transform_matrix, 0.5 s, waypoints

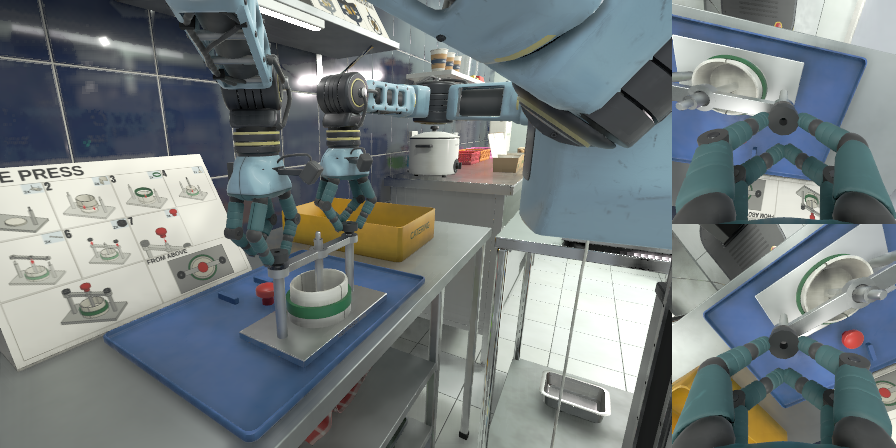R 413 -6 149, 0 0 -100, 58 82 0, 24, tips 19 -20 129, 19 20 130, -19 5 125, -19 -5 125. L 430 191 149, 0 0 -100, -10 99 0, 24, tips 18 20 130, 19 -21 131, -19 -5 126, -19 6 126. Base. Camera 102 542 310, 50 -83 -25, -86 -51 -2
right matrix: -0.818 0.575 0.001 0.413 0.575 0.818 0.001 -0.006 0.000 0.001 -1.000 0.149; gripper: 0.024; thumb: 0.019 -0.020 0.129; index: 0.019 0.020 0.130; middle: -0.019 0.005 0.125; ring: -0.019 -0.005 0.125
left matrix: -0.995 -0.104 0.001 0.430 -0.104 0.995 -0.001 0.191 -0.001 -0.001 -1.000 0.149; gripper: 0.024; thumb: 0.018 0.020 0.130; index: 0.019 -0.021 0.131; middle: -0.019 -0.005 0.126; ring: -0.019 0.006 0.126
base: 0.000 0.000 0.000

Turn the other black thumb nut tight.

right matrix: 0.365 0.931 0.001 0.391 0.931 -0.365 -0.002 -0.013 -0.001 0.002 -1.000 0.150; gripper: 0.010; thumb: 0.019 0.006 0.117; index: 0.019 -0.019 0.107; middle: -0.019 -0.017 0.110; ring: -0.019 0.017 0.110
left matrix: -0.342 0.940 0.001 0.418 0.940 0.342 0.000 0.170 0.000 0.001 -1.000 0.150; gripper: 0.010; thumb: 0.018 0.000 0.123; index: 0.019 0.009 0.117; middle: -0.019 0.008 0.119; ring: -0.019 -0.007 0.119
